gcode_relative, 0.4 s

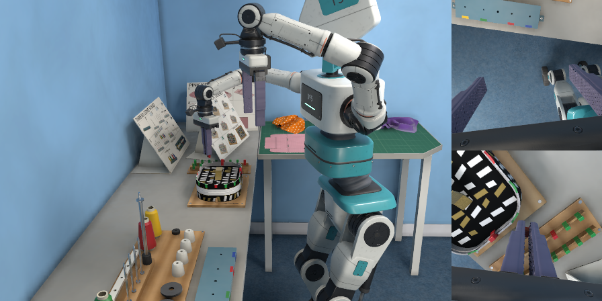R 481 -342 128, 0 0 -100, 43 -90 -1, 7. L 430 329 463, 0 0 -100, 0 -100 0, 128. Base. Camera 705 1496 790, -15 -93 -34, -98 18 -4

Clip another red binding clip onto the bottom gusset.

T1 G91 G1 X18.8 Y39.2 Z11.5 A0.1 B0.2 C16.2 S0.0
